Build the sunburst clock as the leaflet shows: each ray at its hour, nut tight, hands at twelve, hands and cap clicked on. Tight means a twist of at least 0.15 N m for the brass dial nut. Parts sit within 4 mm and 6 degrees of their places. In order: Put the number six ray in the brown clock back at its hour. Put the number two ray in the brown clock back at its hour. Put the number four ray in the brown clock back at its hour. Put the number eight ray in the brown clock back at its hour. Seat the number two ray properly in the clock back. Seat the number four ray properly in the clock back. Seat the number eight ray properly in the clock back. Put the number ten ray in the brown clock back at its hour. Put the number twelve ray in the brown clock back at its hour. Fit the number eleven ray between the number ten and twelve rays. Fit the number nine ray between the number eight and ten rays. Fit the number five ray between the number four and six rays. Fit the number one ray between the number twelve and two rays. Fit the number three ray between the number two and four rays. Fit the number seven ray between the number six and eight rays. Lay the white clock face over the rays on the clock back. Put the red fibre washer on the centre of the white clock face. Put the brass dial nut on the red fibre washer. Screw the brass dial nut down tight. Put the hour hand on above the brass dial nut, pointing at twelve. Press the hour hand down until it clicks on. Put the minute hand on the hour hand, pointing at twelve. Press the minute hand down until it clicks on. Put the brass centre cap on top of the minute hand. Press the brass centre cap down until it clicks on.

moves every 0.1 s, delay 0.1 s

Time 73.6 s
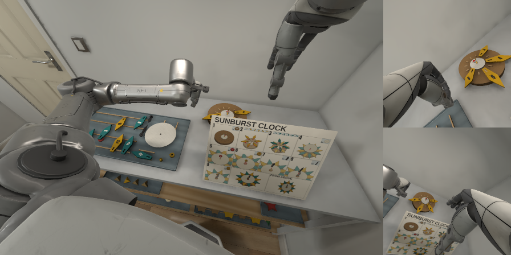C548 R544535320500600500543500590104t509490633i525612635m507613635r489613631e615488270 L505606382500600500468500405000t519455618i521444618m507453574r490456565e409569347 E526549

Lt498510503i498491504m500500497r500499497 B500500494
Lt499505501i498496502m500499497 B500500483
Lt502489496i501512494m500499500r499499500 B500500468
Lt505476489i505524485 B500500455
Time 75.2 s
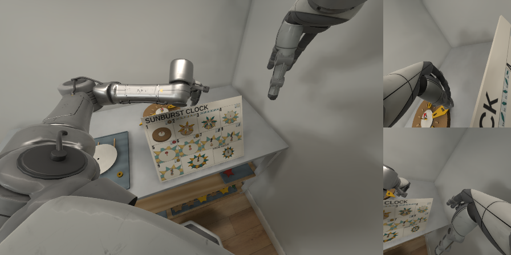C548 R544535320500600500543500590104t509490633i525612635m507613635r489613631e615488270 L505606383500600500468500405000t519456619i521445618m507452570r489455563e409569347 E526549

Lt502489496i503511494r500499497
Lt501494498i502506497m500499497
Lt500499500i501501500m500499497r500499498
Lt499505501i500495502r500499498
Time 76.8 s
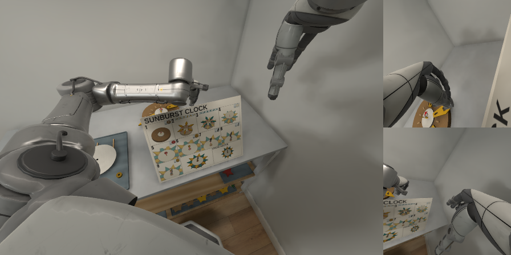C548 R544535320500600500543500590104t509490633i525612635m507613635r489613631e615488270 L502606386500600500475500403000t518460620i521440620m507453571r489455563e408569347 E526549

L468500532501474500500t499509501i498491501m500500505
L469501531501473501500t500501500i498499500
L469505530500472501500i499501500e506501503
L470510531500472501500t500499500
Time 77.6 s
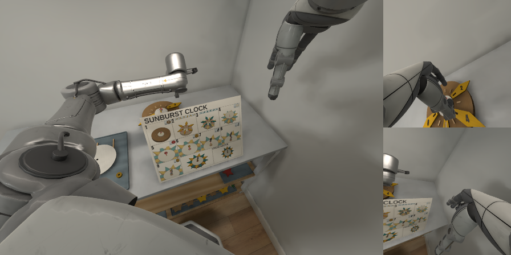C549 R544535320500600500544500590104t509490633i525612635m507613635r489613631e615488269 L475615413501600499550499413022t515476622i517423624m507453580r489457571e410573347 E526549

L485546514501488501500t500499500
L491542508501493501500t500499500i500501500
L496532502t500499500
L499520499502499500500
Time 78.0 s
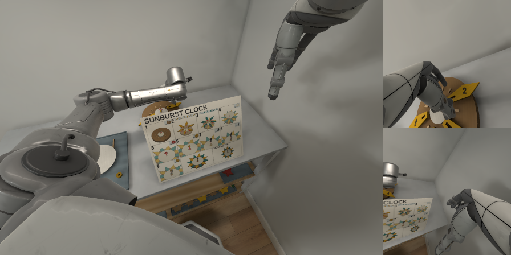C549 R544535320500600500543500590104t509490633i525612635m507613635r489613631e615488269 L468634421500600499566499425021t515475622i517424624m507453580r489457571e415581346 E526549

L501510498
hold
hold
L500502499
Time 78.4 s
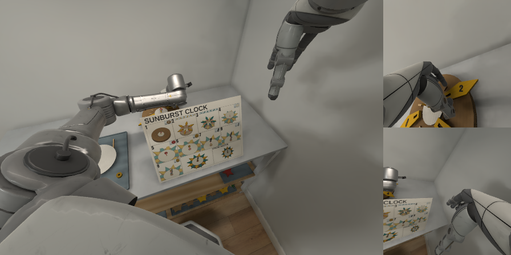C549 R544535320500600500543500590104t509490633i525612635m507613635r489613631e615488269 L468640421500600500567500426020t516475622i517424624m507453580r489457571e416584345 E526549

L500506499
L500509499
L500509498
L500505498
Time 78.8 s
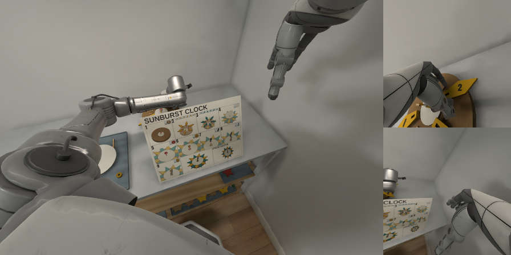C549 R544535320500600500543500590104t509490633i525612635m507613635r489613631e615488269 L468643421500600500567500426020t516475622i517424624m507453580r489457571e416585344 E526549

hold
hold
Lt500498500i500502500
Lt501495500i500505500
Lt501495500i500505500
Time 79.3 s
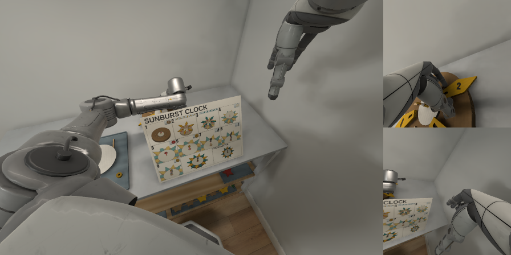C549 R544535320500600500543500590104t509490633i525612635m507613635r489613631e615488269 L468644421500600500567500426018t516474622i517425624m507453580r489457571e416586344 E526549

Lt501495500i501505500
Lt501495500i501505500
Lt500498499i500502499
Lt500496499i500504498m500500498r500500498
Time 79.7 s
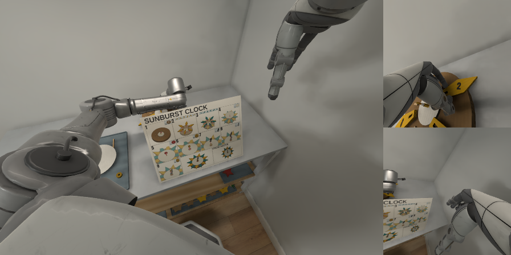C549 R544535320500600500543500590104t509490633i525612635m507613635r489613631e615488269 L468644421500600500567500426012t516469623i518430624m507453580r489457571e416586344 E526549

Lt500495498i500505497m500500496r500500497
Li501505498r500500497
L501498500500501500500m500500497r500500497
L502498501500502500500m500500497r500500497
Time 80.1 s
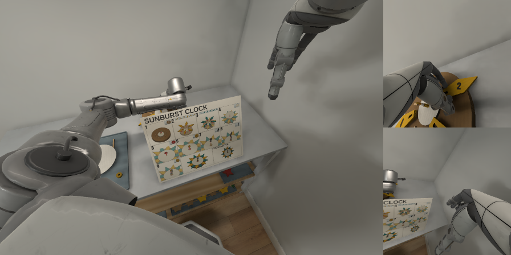C549 R544535320500600500543500590104t509490633i525612635m507613635r489613631e615488269 L468644421500600500567500425011t517469622i518430623m507453576r489457568e416586344 E526549

Lt500495499m500500497r500500497
Lt500495499m500500497r500499497
Lt500495499m500500497r500499497
hold
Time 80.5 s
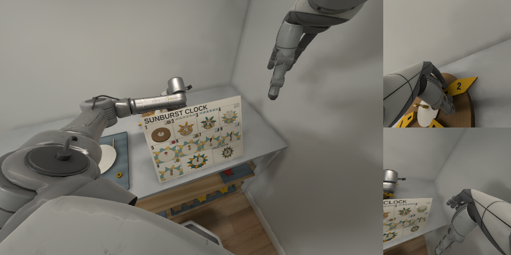C549 R544535320500600500543500590104t509490633i525612635m507613635r489613631e615488269 L468644422500600500566500424011t517469622i518430623m507453572r489456564e416586344 E526549

Lt500496499i500504499r500499499
Lt500499500i500501500m500500501r500500501
Lt500501500i500499500
hold
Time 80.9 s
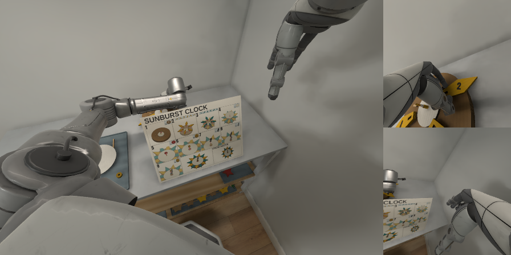C549 R544535320500600500543500590104t509490633i525612635m507613635r489613631e615488269 L468644422500600500566500424012t516469622i518430624m507453571r489455563e416586344 E526549

Lt500501500
Lt500501500i500499500
Lt500503500i500497500
hold
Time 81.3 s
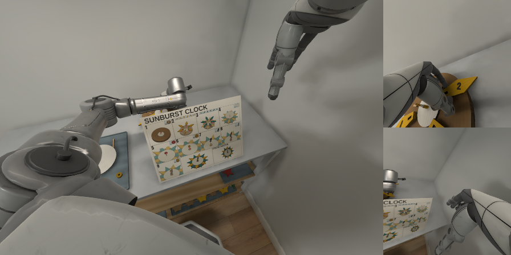C549 R544535320500600500543500590104t509490633i525612635m507613635r489613631e615488269 L468644422500600500566500424014t516471622i518428623m507453572r489456564e416586344 E526549

Lm500500503r500501503
Lm500500506r500501505
Lm500500506r500501505
L501496498m499500504r500500504
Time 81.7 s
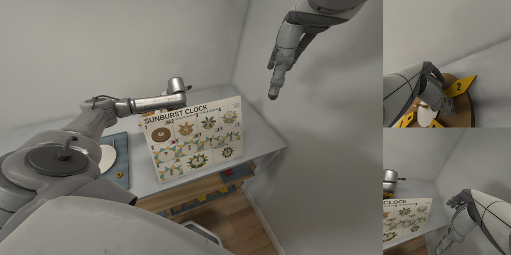C549 R544535320500600500543500590104t509490633i525612635m507613635r489613631e615488269 L468644422500600500566500424017t516473622i518426623m507453576r489457568e416586344 E526549

L501492498i500499500m499500503
L500487499e501492504
L500484499m500500501r500500501
L500488499
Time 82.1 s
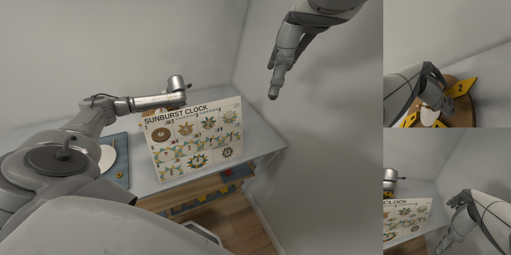C549 R544536320500600500544500590104t509490633i525612635m507613635r489613631e615488269 L468641422500600500566500424018t516473622i518425624m506453580r489457571e416584345 E526549

hold
L501498499
hold
L500497498t500501500i499499500
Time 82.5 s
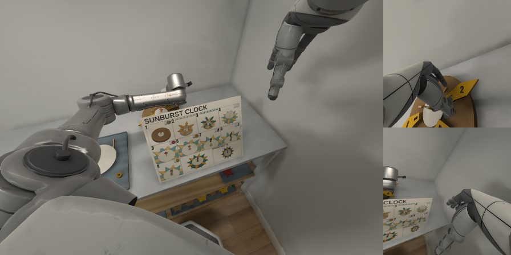C549 R544536320500600500543500590104t509490633i525612635m507613635r489613631e615488269 L468639422500600500566500424018t516473622i518425624m506453580r489457571e415583345 E526549

L500489498
L500481498500502500500t500501500
L501476495500510500500
L501478492500520500500
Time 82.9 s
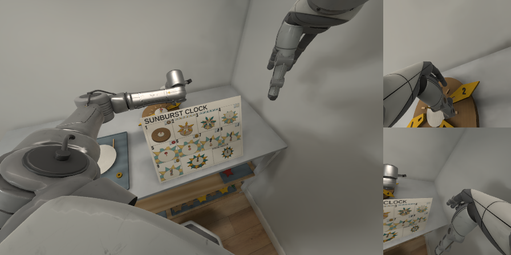C549 R544536320500600500543500590104t509490633i525612635m507613635r489613631e615488269 L468634421500600500563500422019t516474622i517424624m506453580r489457571e414581345 E526549

L501487490500526500500
L501497489500528500500e475487491
L501503489500528500500
L502506488499529499500
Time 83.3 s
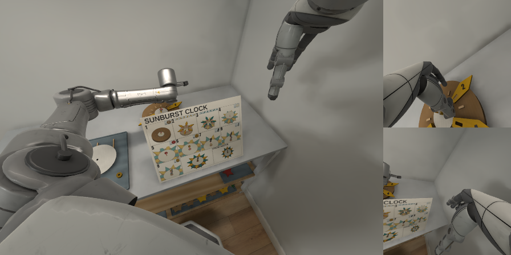C548 R544535320500600500543500590104t509490633i525612635m507613635r489613631e616488270 L469630418499600500529501404020t516474622i517424624m506453580r489457571e404575342 E526549

L502505485499529499500
L502505481500528499500
L503509473500525499500
L504513469500520499500
